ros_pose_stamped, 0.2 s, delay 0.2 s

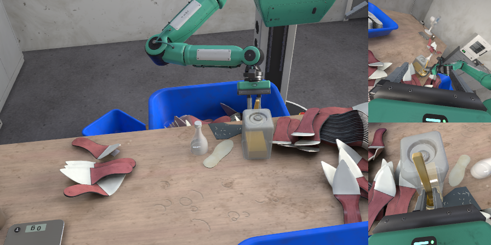R 536 -250 95, 60 -6 -79, -9 -100 1, 16. L 549 55 405, 23 -91 -35, -85 -36 38, 110. Camera 1546 -524 967, -76 2 -65, 8 99 -6
right_pose: {position: {x: 0.5359, y: -0.2497, z: 0.0952}, orientation: {x: 0.947, y: -0.039, z: 0.320, w: 0.018}}
right_gripper: {position: 0.0163}
left_pose: {position: {x: 0.5487, y: 0.0546, z: 0.4052}, orientation: {x: 0.739, y: -0.360, z: 0.366, w: 0.436}}
left_gripper: {position: 0.1100}

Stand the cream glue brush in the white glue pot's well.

right_pose: {position: {x: 0.5359, y: -0.2504, z: 0.0953}, orientation: {x: 0.947, y: -0.039, z: 0.320, w: 0.018}}
right_gripper: {position: 0.0283}
left_pose: {position: {x: 0.5488, y: 0.0546, z: 0.4051}, orientation: {x: 0.739, y: -0.360, z: 0.366, w: 0.436}}
